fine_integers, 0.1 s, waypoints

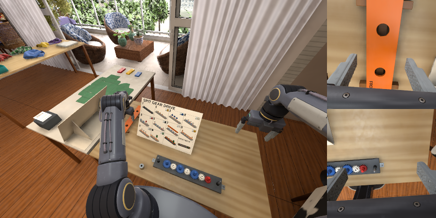R 482 -238 1121, 0 0 -100, 0 -100 0, 110. L 560 517 843, -2 -1 -100, -3 -100 1, 76. Base. Camera 50 30 1596, 66 24 -71, 35 -94 0
48221,-23755,112144,31411,3,-28,11000,55992,51715,84269,31353,-460,-287,7591,0,0,0

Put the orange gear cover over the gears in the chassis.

48206,-23761,112156,31417,2,-18,11000,56202,51709,83158,31433,-133,-106,7591,-57,-45,-1
